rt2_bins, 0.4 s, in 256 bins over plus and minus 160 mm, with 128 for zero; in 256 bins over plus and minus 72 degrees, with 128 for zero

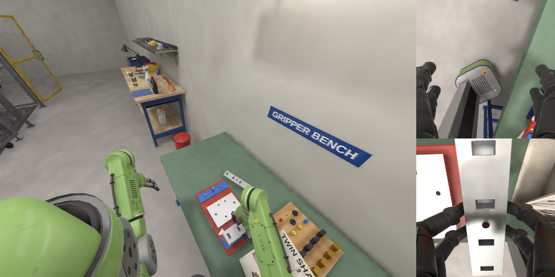R 383 -46 169, 0 0 -100, -64 -77 0, 43, tips 18 -29 146, 18 30 146, -18 30 146, -18 -29 146. L 326 443 245, 0 0 -100, 87 -50 0, 126, tips 18 74 147, 18 -74 147, -18 -74 147, -18 74 147. Base. Camera 113 29 887, 72 25 -64, 33 -94 0

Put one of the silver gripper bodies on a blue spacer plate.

0 129 129 123 128 128 128 198 128 128 128 128 128 128 128 128 128 128 128 128 128 128 128 128 128 128 0 128 128 128 128 128 128 128 128 128 128 128 128 128 128 128
